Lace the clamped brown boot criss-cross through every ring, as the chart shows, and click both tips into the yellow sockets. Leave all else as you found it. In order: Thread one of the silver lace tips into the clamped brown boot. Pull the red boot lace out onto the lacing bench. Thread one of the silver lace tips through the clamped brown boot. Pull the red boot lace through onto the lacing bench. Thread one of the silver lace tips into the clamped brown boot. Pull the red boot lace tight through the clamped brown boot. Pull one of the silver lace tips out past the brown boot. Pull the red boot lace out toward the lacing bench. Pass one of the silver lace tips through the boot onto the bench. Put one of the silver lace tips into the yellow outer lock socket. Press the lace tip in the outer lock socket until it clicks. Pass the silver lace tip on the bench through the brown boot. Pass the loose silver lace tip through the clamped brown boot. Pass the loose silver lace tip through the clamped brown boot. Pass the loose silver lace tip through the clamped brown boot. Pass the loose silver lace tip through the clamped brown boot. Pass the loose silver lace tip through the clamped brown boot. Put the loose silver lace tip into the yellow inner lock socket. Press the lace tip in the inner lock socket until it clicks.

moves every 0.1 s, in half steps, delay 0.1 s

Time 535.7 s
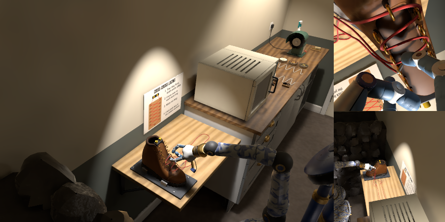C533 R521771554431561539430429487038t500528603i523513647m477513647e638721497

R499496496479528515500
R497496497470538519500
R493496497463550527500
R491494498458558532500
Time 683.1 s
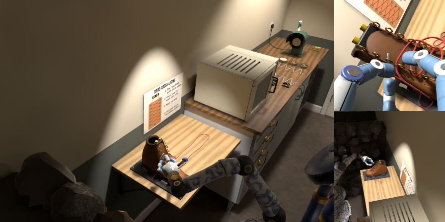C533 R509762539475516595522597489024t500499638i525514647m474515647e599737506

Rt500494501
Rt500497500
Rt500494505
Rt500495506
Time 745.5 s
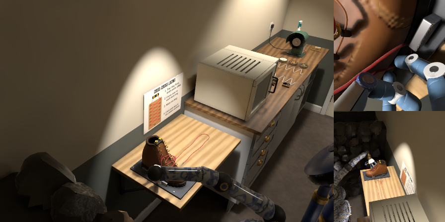C533 R499793542504572569431552449026t500528599i515509647m485509647e576760501

Rt500500502
Rt500500502
hold
Ri495497500m505497500
hold
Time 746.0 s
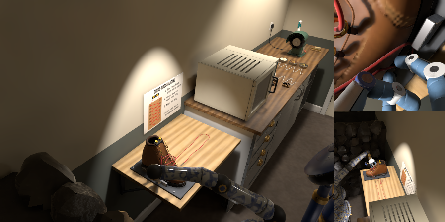C533 R499792542506573568432553449026t500528602i515509647m485509647e575763500

Ri495497500m505497500
Ri495497499m506497499
Ri494495499
hold
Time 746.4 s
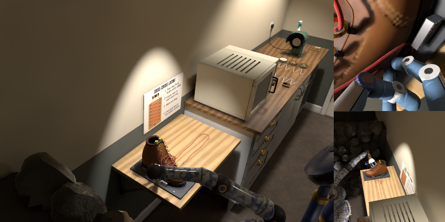C533 R499792542506573568432553449017t500528602i509506647m491505647e575763500

Ri495494498
Rt500500497i494493496
Ri493492495
Ri495492495
Ri496492496
Ri498492496
Ri499493497
Rt500500501i501493497
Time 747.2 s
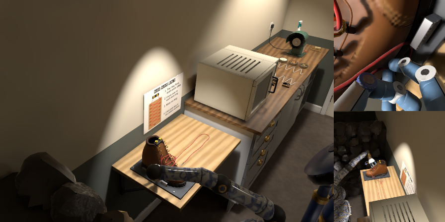C533 R498793542506573568432553449014t500528599i507504647m492504647e575763500

R500500502
R500500500t500500502
R498500499i500494498
R497500497t500499498i500496500m501500500
Ri499499501
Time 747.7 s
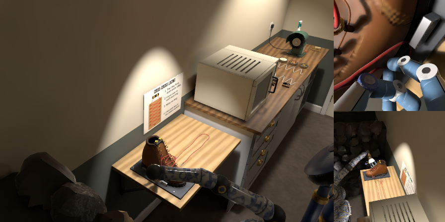C533 R498793541506573568432553449014t500528601i508501645m493504647e574764500

Ri497503502
Rt500500499i497508502
Ri499507502
Rt500500501i504505500m495503500
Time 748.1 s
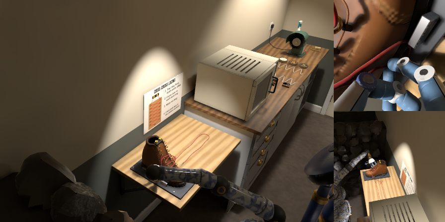C533 R498793541506573568432553449013t500527599i506504647m492505647e574765499

Rt500500501i506502500m495503500
Rt500501502i506501500m495503500
Rt500501502i506502500m495503500
Ri506502499m495503499
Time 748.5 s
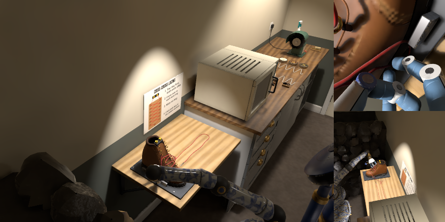C533 R498793541506573568432553449021t500528600i511507648m488507647e574765499

Rt500499498i505503499m495503499
Rt500499498i505503499m495503500
Rt500499498i505503500
hold
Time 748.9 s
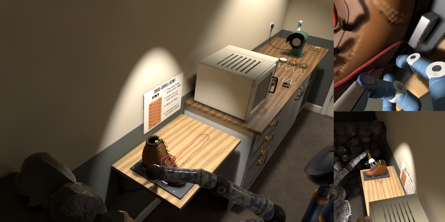C533 R498793541506573568432553449029t500527599i517510646m482510646e574765499

hold
R494504491502498501500i501500500
R488510482503496503500t500501501
R484512475501496506500t500501502m499500500
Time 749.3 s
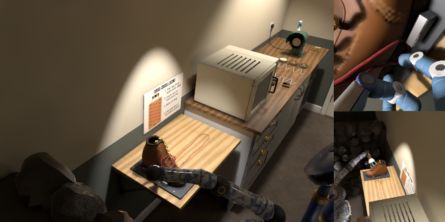C533 R497794540505572569432553449032t500527599i520512647m481511647e574764499

R484510477501496504500
R491506486500498502500t500500502
R497504495t500500502
hold
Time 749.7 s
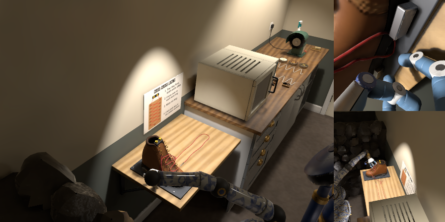C533 R494795536502572569432552448033t500528601i520511647m480511647e573765497

hold
R500498502
R499500506
R498504509500500502500
R496504511
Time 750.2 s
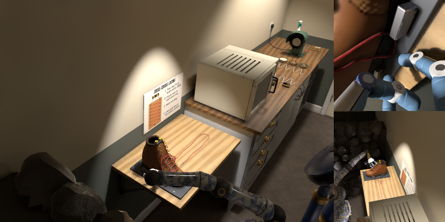C533 R494795537502572569432552448033t500528602i520511647m480511647e573765497

R496504511502500501500
R496504509502500501500
R496504509
R496504511500500502500
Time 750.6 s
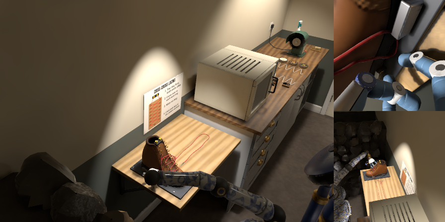C533 R493797539501571570431551449033t500528602i520511647m480511647e573765498

R496506511
hold
hold
hold
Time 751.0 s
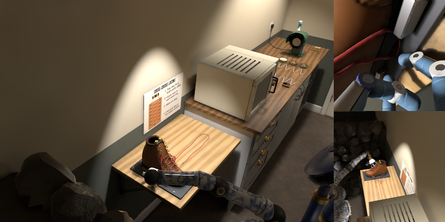C533 R493797541500571570431551449033t500528602i520511647m480511647e573766499

Ri495497500m505497500
hold
hold
Rm502499500
hold
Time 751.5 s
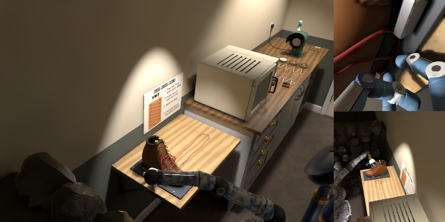C533 R493797541500571570431551449027t500528602i516509647m484509647e573766499

hold
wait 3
R502500501
R507500503500502500500
R511500504
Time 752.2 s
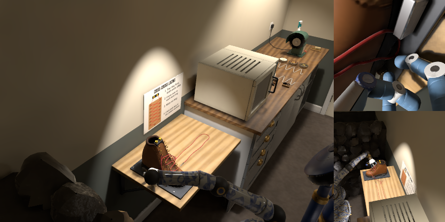C533 R493798541500571570431551449026t500528602i515508647m485509647e573765499

R513500503500502498500
R513500503500502498500
R511502504500502498500
R511500504500502498500
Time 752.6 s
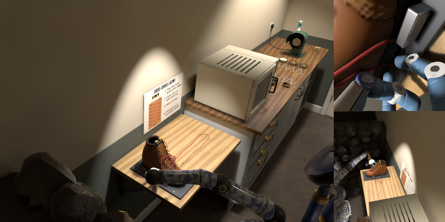C533 R496798541502571570430552450026t500528602i515508647m485509647e575763500

R507500503
hold
hold
Ri497498500m503498500
Ri495497500m505497500
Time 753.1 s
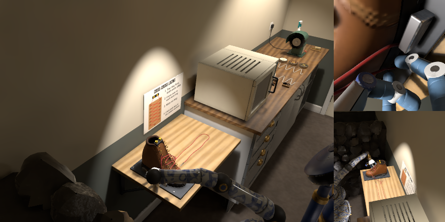C533 R497798542503571570430552450026t500528602i515508647m485508647e576761501

Ri495497500m505497500
Ri495497500m506497500
Ri496498500
hold
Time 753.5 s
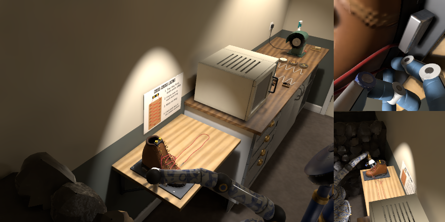C533 R497798542503571570430552450017t500528602i509505647m490505647e576761501

hold
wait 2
R500502498
R497504497t500500498
R495506497t500499498
